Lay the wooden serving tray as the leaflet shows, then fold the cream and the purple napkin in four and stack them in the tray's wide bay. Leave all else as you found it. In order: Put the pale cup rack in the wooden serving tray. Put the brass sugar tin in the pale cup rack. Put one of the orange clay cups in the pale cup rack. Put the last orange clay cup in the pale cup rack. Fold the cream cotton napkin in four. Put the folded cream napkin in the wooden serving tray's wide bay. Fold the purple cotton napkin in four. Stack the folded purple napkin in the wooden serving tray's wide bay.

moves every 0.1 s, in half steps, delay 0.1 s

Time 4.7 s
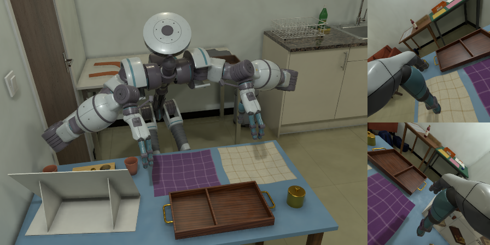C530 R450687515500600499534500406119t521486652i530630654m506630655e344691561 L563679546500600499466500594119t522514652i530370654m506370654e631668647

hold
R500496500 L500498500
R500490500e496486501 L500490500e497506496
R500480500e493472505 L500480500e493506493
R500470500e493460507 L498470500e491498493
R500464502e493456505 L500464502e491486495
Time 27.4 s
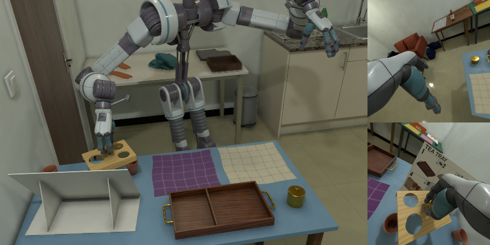C530 R415686527500600500495500400011t520540653i531570655m506572654e362658653 L640607587500600500440500580119t522514652i530370654m506370654e657612702

R607486475501464498500
R611490472501464498500
R610498470499464498500t504518495i498487495m500493497
R607504467499464498500e507468411
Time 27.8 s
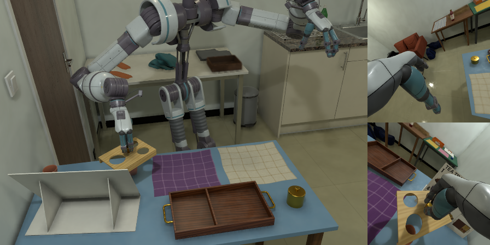C530 R440682522500600500523500403011t520540653i531570655m506572654e362652632 L640607587500600500440500580119t522514652i530370654m506370654e657612702

R607512465499464498500
R606516461499464498500
R603520458499464498500
R598526455501466498500
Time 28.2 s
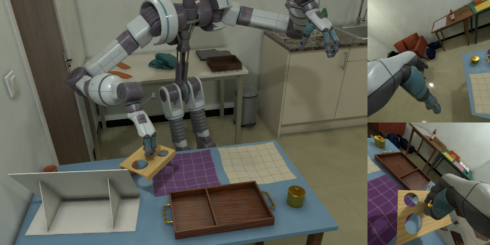C530 R461685515499600500547501412011t521539653i530571655m506571654e365644612 L640607587500600499440501580119t522514652i530370654m506370654e657612702

R589528453501468496500e534468412
R576528453499470496500e537474422
R568530451497472497500e547498436
R563532448499472498500e569546455
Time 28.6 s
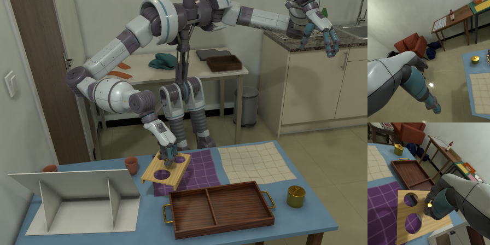C530 R477689507499600501564501423011t521539653i530571655m506571654e371639598 L640608587500600500440500580119t522514652i530370654m506370654e657612702

R562534444499472498500e593584467
R563540433499470498500e602580462
R560546424499468498500e602552450
R549542414499468498500e598528443
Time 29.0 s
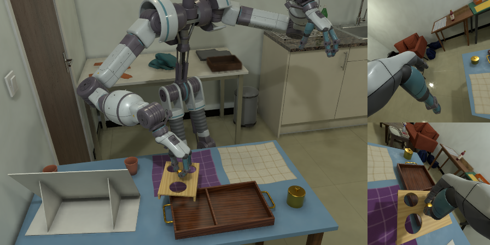C530 R490698493500600501580501440011t521539653i530571655m506571654e393654586 L640608587500600500440500580119t522514652i530370654m506370654e657612702

R537536415499470498500
R522530436498478501500
R512516460498486501500
R503506481
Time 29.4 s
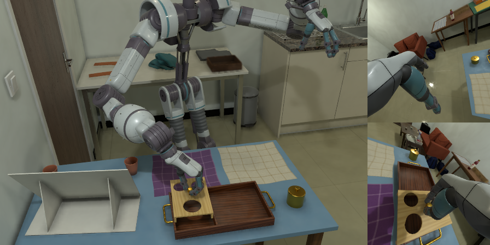C530 R498705478500600502590501456011t521539653i530571655m506571654e409656577 L640608587500600500440500580119t522514652i530370654m506370654e657612702

hold
hold
hold
hold
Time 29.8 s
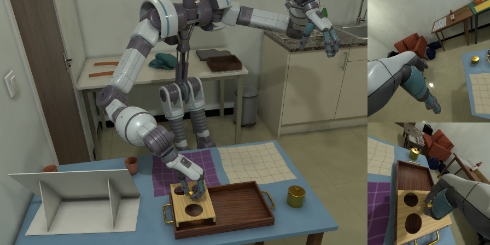C530 R498705476500600501590501457011t521539653i530571655m506571654e410656577 L640607587500600499440500580119t522514652i530370654m506370654e657612702

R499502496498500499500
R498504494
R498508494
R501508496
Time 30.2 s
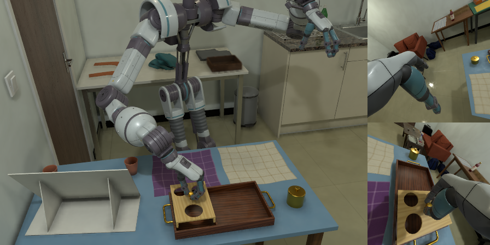C530 R497706475500600500591500457011t521539653i530571655m506571654e410656577 L640607587500600499440500580119t522514652i530370654m506370654e657612702

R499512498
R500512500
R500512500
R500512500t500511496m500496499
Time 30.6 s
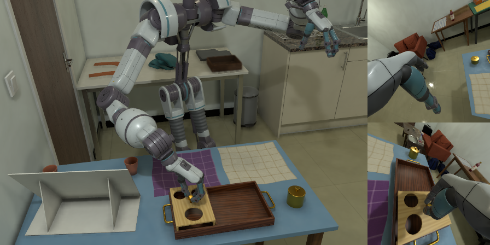C530 R498708475501600500590499457000t523547651i529563652m506569653e411657577 L640607587500600499440500580119t522514652i530370654m506370654e657612702

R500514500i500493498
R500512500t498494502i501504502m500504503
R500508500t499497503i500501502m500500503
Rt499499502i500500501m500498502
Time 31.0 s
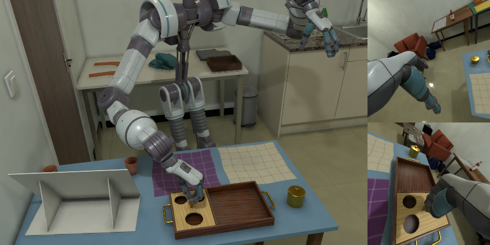C530 R497711475501600500590500457000t522549651i530564653m506566653e411658577 L640607587500600499440500580119t522514652i530370654m506370654e657612702

Rt500503501
R500494500t500499500i500505500m500505500
R500480500t500495500i500509500m500510500
R510466499t500491500i500512500m500512500
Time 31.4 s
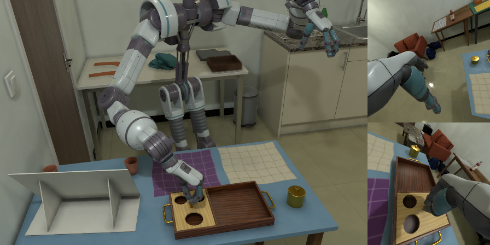C530 R497710475501600500590500457000t522547653i530567655m506568655e411657577 L640607587500600499440500580119t522514652i530370654m506370654e657612702

R540458504t500489500i500512500m500511500
R574464507t500488500i500512500m500511500
R602480510t500488500i500511500m500511500
R615494511500498500500t500489500i500511500m500511500
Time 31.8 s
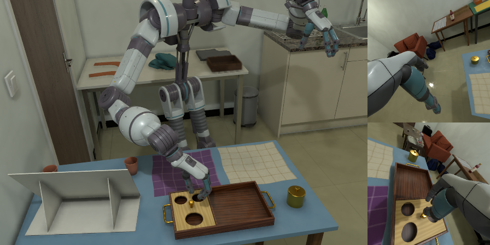C530 R507703476501600500590499457028t521534653i530582654m506582655e418657574 L640607587500600499440501580119t522514652i530370654m506370654e657612702

R617502510t500489500i500511500m500511500
R616500508t500489500i500511500m500511500
R614500509t500488500i500511500m500511500
R616498508498498501500t500488500i500511500m500511500
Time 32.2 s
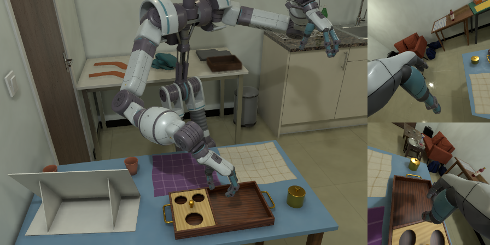C530 R528703478500600501591500458052t521522654i530595655m506594655e431659571 L640607587500600500440500580119t522514652i530370654m506370654e657612702

R616498508t500488500i500511500m500511500
R617498510t500489500i500511500m500511500
R615498511i500507500
R615496511500498500500
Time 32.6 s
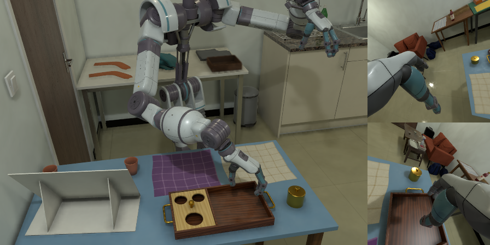C530 R552703479500600500591500459080t521508654i530609655m506608655e449660568 L640607587500600500440500580119t522514652i530370654m506370654e657612702

R615496513
R615496513
R616502516498498499500
R614504517
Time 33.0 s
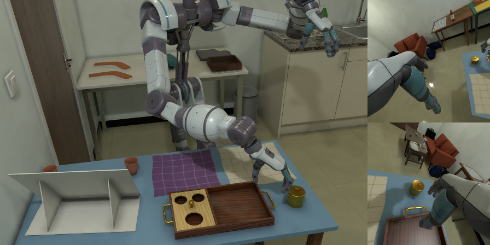C530 R576702482500600501591501460088t521504654i530612655m506612655e469658566 L640607587500600500440500580119t522514652i530370654m506370654e657612702

R607512521
R594516518
R566516515
R540510510
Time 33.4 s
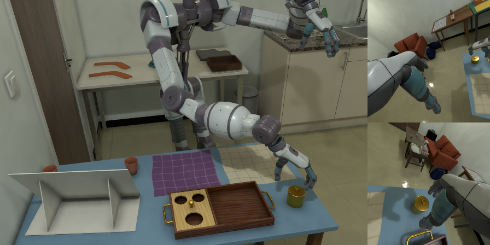C530 R600704486500600500592500460088t521504654i530612655m506612655e492653568 L640607587500600500440500580119t522514652i530370654m506370654e657612702

R514506505
R502502501500498500500
hold
hold
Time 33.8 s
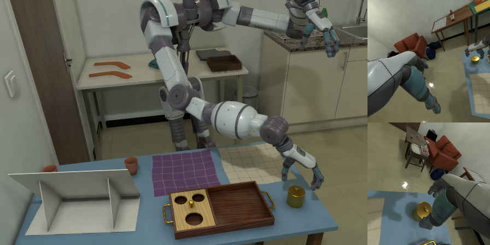C530 R603706487500600500592500461088t521504654i530612655m506612655e493652569 L640607587500600499440500580119t522514652i530370654m506370654e657612702

hold
R500510494
R499520488
R499534490
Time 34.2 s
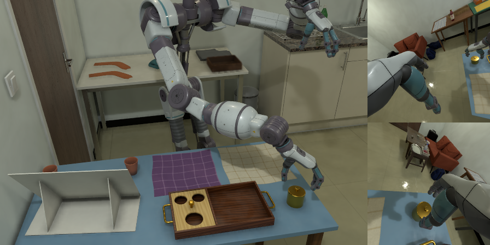C530 R603707486500600500592500461088t521504654i530612655m506612655e495652569 L640607587500600499440500580119t522514652i530370654m506370654e657612702

R500540494
R499544498
R500540500
R501534502
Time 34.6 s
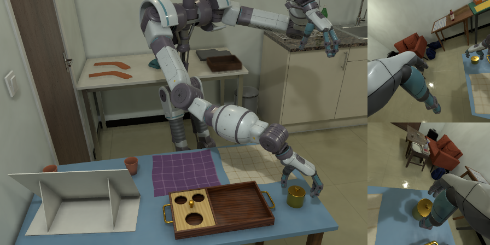C530 R603714484500600500592500461088t521504654i530612655m506612655e497652570 L640607587500600500440500580119t522514652i530370654m506370654e657612702

R501524502
R498512501
hold
R499500498
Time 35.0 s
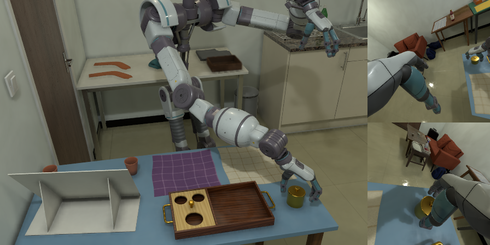C530 R603719485500600500592500461088t521504654i530612655m506612655e498653571 L640607587500600499440500580119t522514652i530370654m506370654e657612702

hold
hold
Ri500498500m500498500
Rt500504500i500495500m500495500
hold
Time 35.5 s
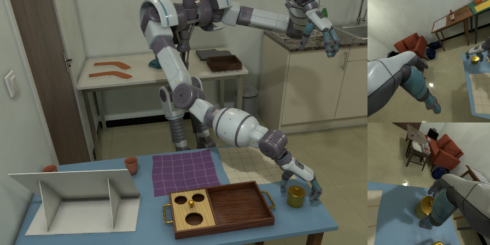C530 R603719485500600500592500461087t521504654i530611655m506611655e498653571 L640607587500600499440500580119t522514652i530370654m506370654e657612702

Ri500495500m500495500
Rt500503500i500495500m500495500
Rt500503500i500495500m500495500
Rt500503500i500495500m500495500
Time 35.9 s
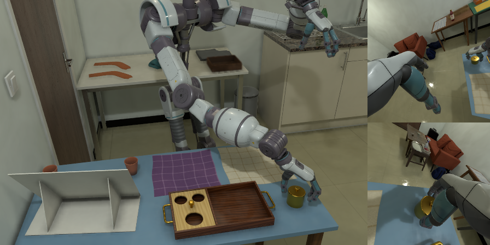C530 R603719485500600500592500461076t521508654i530604655m506605655e498653571 L640607587500600499440500580119t522514652i530370654m506370654e657612702

Rt500503500i500495500m500495500
Rt500504500i500495500m500495500
Ri500495500m500495500
Rt500504500i500495500m500494500
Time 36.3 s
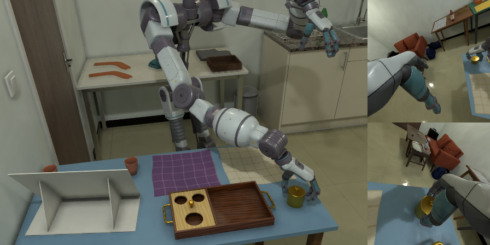C530 R603719485500600500592500461067t521511654i530599655m506599655e498653571 L640607587500600499440500580119t522514652i530370654m506370654e657612702

Rt500499500i500495500m500494500
Ri501500500m500494500
Rt500503500i500499500m500499500
Rt500511499i500496499m500500499
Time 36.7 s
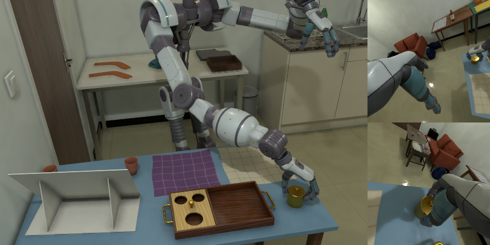C530 R603719485500600500592500461062t521511654i530595655m506593655e498653571 L640607587500600499440500580119t522514652i530370654m506370654e657612702

Rt501517499i499492499m500498499
Rt501516499i500491499m500496499
Rt501516499i500489499m500493499
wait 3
R500484500
R498464499
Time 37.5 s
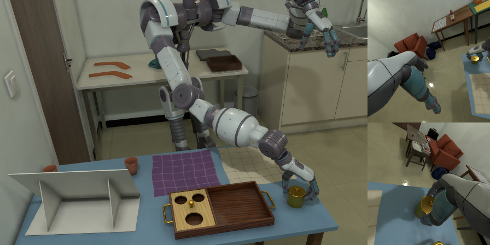C530 R603719485500600500592500461059t521514653i530594655m506593655e498653571 L640607587500600499440500580119t522514652i530370654m506370654e657612702

R486436493
R468420490
R439428481
R414450471e422502478
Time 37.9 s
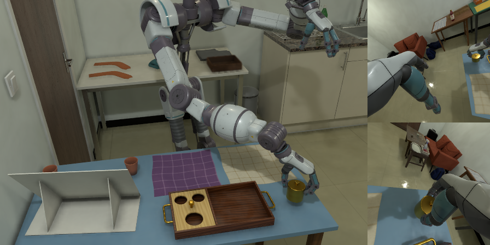C530 R599706483500600500592500461059t521514653i530594655m506593655e489653567 L640607587500600499440500580119t522514652i530370654m506370654e657612702

R398470465e416504479
R395478464e419504482
R397480463e424500487
R397482463
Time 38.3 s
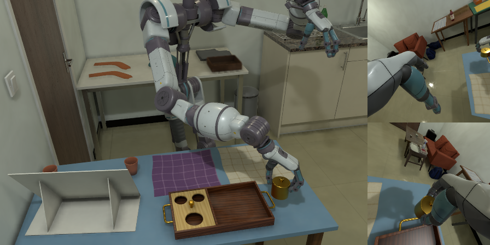C530 R581700477500600500592500461059t521514653i530594655m506593655e476654564 L640607587500600499440500580119t522514652i530370654m506370654e657612702

R396486466
R393490464500502500500
R394494466
R392496467
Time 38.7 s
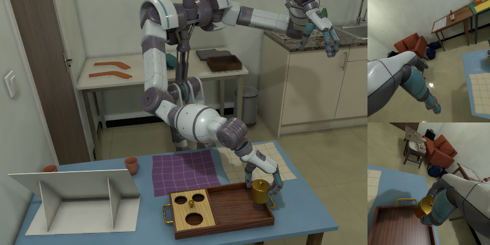C530 R557697469500600499592499461059t521514653i530594655m505593655e458654563 L640607587500600499440500580119t522514652i530370654m506370654e657612702

R393498471
R391504473
R392508477
R392512477
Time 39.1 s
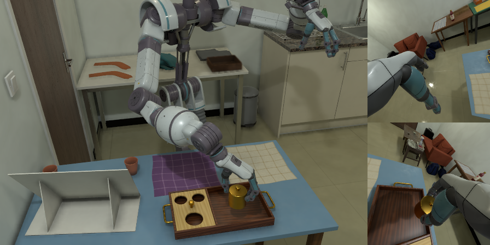C530 R535697463500600499592499461059t521514653i530594655m505593655e444653563 L640607587500600499440500580119t522514652i530370654m506370654e657612702

R392516481
R393522487
R398526492
R408528498
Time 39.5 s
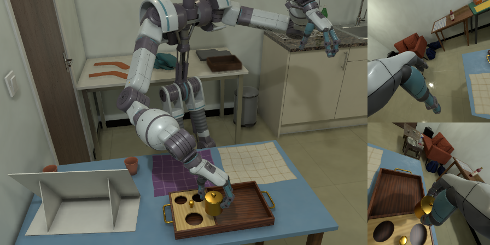C530 R513701460500600499592499460059t521514653i530594655m505593655e432653566 L640607587500600499440500580119t522514652i530370654m506370654e657612702

R432524500
R459516503
R482506501
hold
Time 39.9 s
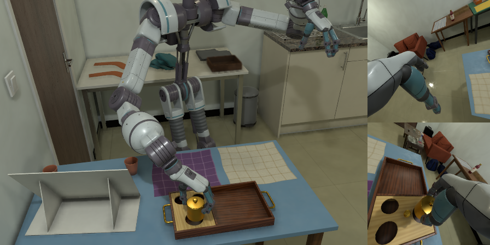C530 R500706460501600499592499461059t521514653i530594655m505593655e426654568 L640607587500600499440501580119t522514652i530370654m506370654e657612702

hold
hold
hold
R501502498502500501500
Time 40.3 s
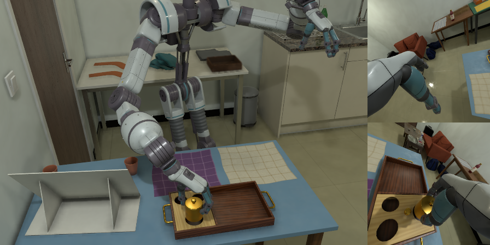C530 R500706460500600500592500460059t521514653i530594655m505593655e426654568 L640607587500600499440500580119t522514652i530370654m506370654e657612702

R503506495505500503500
R503508495
R501510498
R500510500
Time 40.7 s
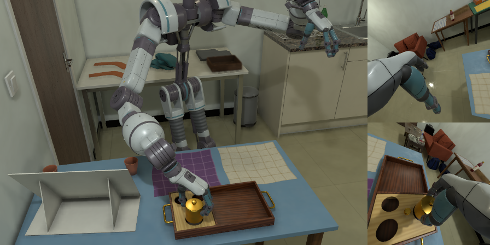C530 R500708459499600502592502460059t521514653i530594655m505593655e429653567 L640608587500600500440500580119t522514652i530370654m506370654e657612702

R498510501
R498510501
R500512500
R502512499
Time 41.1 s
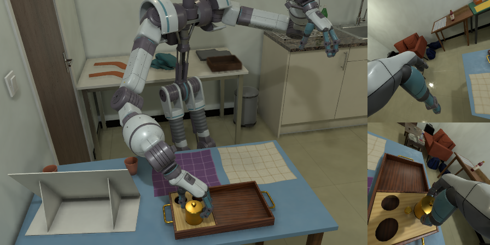C530 R500710459499600502592502460059t521514653i530594655m505593655e429654567 L640607587500600499440500580119t522514652i530370654m506370654e657612702

R502510499
R501510502
R501510502
R500510500
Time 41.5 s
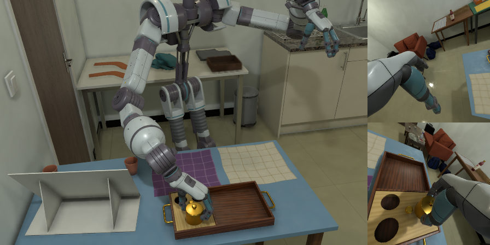C530 R500713459499600502592502460059t521514653i530594655m505593655e430654567 L640607587500600499440500580119t522514652i530370654m506370654e657612702

R500510500
R500510500
R500510500
R500510500
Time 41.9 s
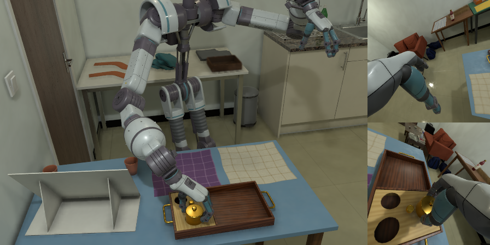C530 R500715459499600502592502460059t521514653i530594655m505593655e431655568 L640607587500600499440500580119t522514652i530370654m506370654e657612702

R498510501
R498510501
R500510500
R500510500
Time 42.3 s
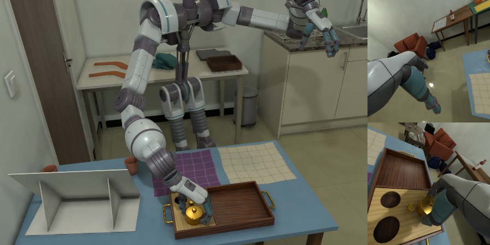C530 R500717459499600502592501460059t521514653i530594655m506593655e431656568 L640607587500600499440501580119t522514652i530370654m506370654e657612702

R500510500
hold
R499500498500500500500
R500500500
hold
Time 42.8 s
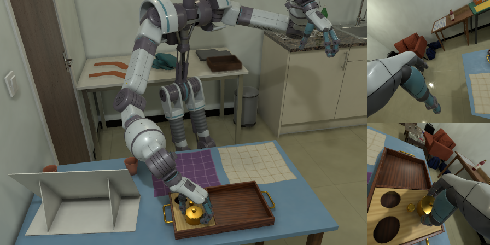C530 R500717459500600501592501460059t521514653i530594655m505593655e431656568 L640608587500600500440500580119t522514652i530370654m506370654e657612702

L500498500
hold
hold
R500502500502500501500t500513499i499492499m501496499
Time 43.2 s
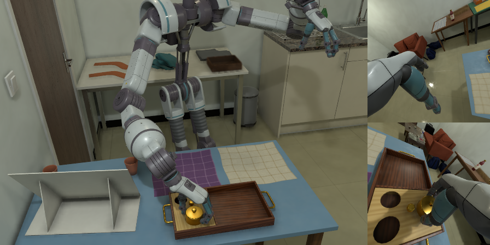C530 R500717459500600501592501460059t521514653i530594655m505593655e431656568 L640608587500600499440500580119t522514652i530370654m506370654e657612702

Rt500505500i500497500m500498500
Rt500499500i500501500m500501500
hold
R500502500i500501500m500501500
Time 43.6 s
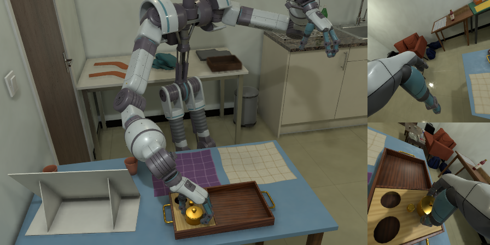C530 R500717459499600502592502460062t521512653i530595655m505594655e431656568 L640608587500600499440500580119t522514652i530370654m506370654e657612702

Rt500499500i500501500m500501500
Rt500497500i500503500m500503500
Rt500494500i500508500m500508500
Rt500493500i500511500m500512500
Ri499509500m500511500
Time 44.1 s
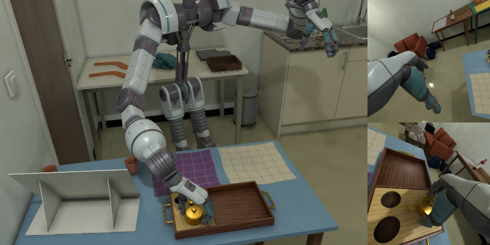C530 R500717459499600502592502460072t521508653i531601655m505600655e432656568 L640607587500600499440500580119t522514652i530370654m506370654e657612702

Rt500499500
Rt500501500
Rt500503500
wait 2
R500484500t500498500i500503500m501502500
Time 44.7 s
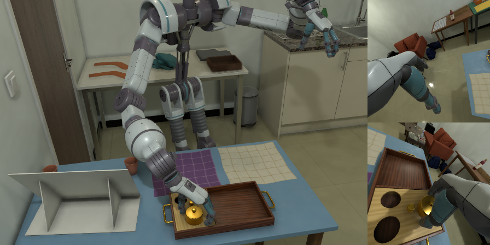C530 R500717459499600502592502460080t521507653i530608655m505609655e432656568 L640607587500600499440500580119t522514652i530370654m506370654e657612702

R499462502t500498500
R494432508500502500500
R483416521500506500500
R461424546500512500500
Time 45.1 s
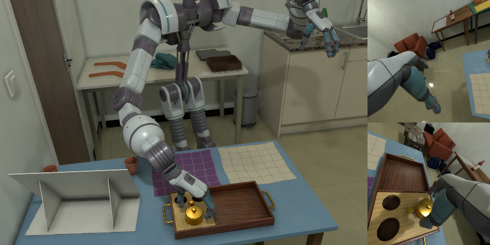C530 R499705461499600502591502459084t521506653i530610655m506610655e425654568 L640608587500600499440500580119t522514652i530370654m506370654e657612702

R438448568500520500500
R424470580501522498500
R421476577501524498500
R422482571502522499500e377462560
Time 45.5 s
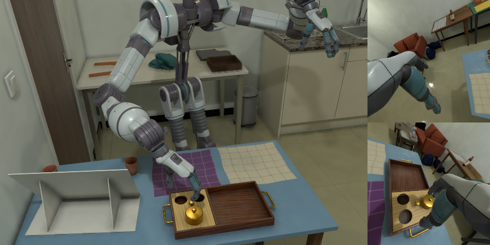C530 R485697476499600501584501446084t521506653i530610655m506611655e400653580 L640607587500600499440500580119t522514652i530370654m506370654e657612702

R424488564502522499500e385450556
R423490560502520499500e400456558
R424494558502520499500e427492569
R423494554500520500500e455534580
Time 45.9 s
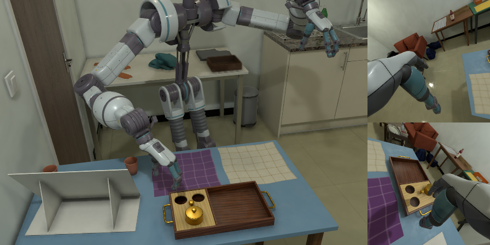C530 R470694488500600501575501434084t521505653i530610655m506611655e380645593 L640608587500600499440500580119t522514652i530370654m506370654e657612702

R415496554500522500500e467552592
R405502554502524501500e459536594
R399498554502524501500e454516591
R396500553501526502500e458514592
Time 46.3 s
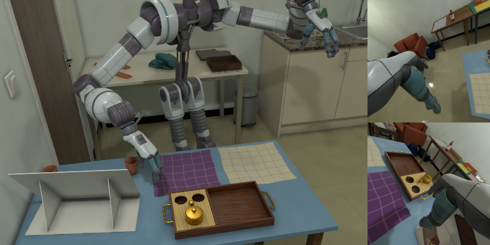C530 R454694498501600501565500424084t521505653i530610655m506611655e374652607 L640607587500600499440500580119t522514652i530370654m506370654e657612702

R394504551501526502500e465516594
R393506547502526501500e473518592
R392504544502524501500
R390510544501524502500
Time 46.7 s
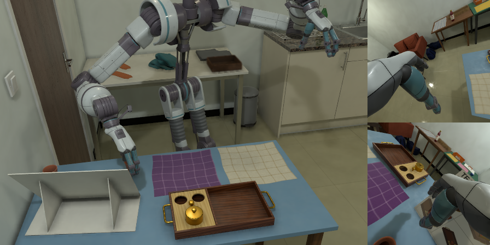C530 R430694509501600501548501412084t521505653i530610655m506611655e365657631 L640607587500600499440501580119t522514652i530370654m506370654e657612702

R389510540501524502500
R388510538501526502500
R389510534501526502500
R387512532501526502500
